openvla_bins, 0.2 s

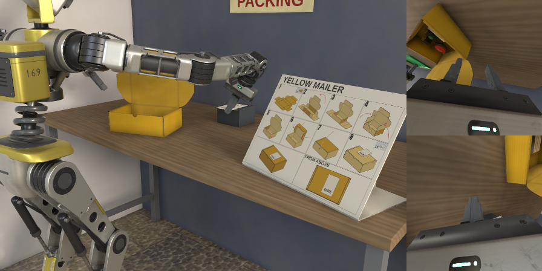R 94 -95 1485, -44 78 45, -79 -57 23, 0. L -422 -204 1670, 57 74 35, -38 -14 91, 54. Base. Camera 438, -1 -96 -29

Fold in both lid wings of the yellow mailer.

113 117 138 165 84 123 1 133 121 137 134 152 111 132 128 128 128
